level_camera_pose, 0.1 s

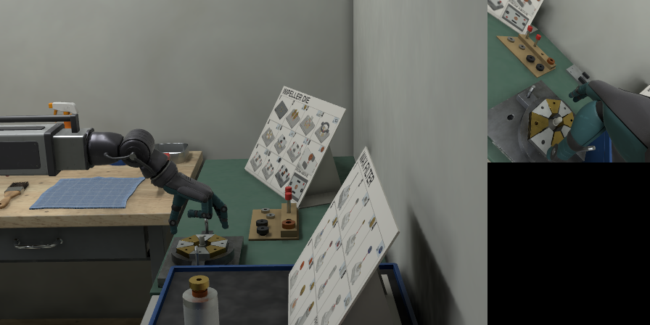R -126 576 1481, 5 100 1, 99 -5 10, 93, tips 15 -10 122, 23 104 119, 7 105 123, -8 31 79, -18 32 70. Base. Camera 1573, -1 28 96, 100 4 0
R469644620505600501599495510093t500500500i500500500m500500500r500500500l500500500 B500500500

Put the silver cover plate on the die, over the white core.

R468642620505600501599495510093t500499500m500499500
